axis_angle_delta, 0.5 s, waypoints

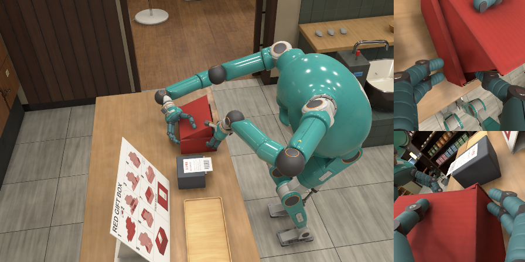R 602 60 88, -34 91 -24, 79 13 -60, 85, tips 0 -53 145, 12 49 147, -12 49 146. L 487 101 83, 30 -52 -80, -41 -83 38, 44, tips 0 31 145, 12 -30 146, -12 -30 146. Base. Camera 680 1357 1218, -8 -75 -65, -99 13 -4

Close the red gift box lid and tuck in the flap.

right position: 0.3 0.1 -0.5; rotation: -0.07 -0.99 -0.08 10.6; gripper: 6.7; thumb: 0.0 0.7 0.0; index: 0.0 0.0 0.0; middle: 0.0 -0.6 0.1
left position: -1.2 0.8 0.6; rotation: 0.06 0.22 0.97 0.5; gripper: 4.7; thumb: 0.0 0.3 0.0; index: 0.0 0.0 0.0; middle: 0.0 0.0 0.0
base: 0.0 0.0 0.0
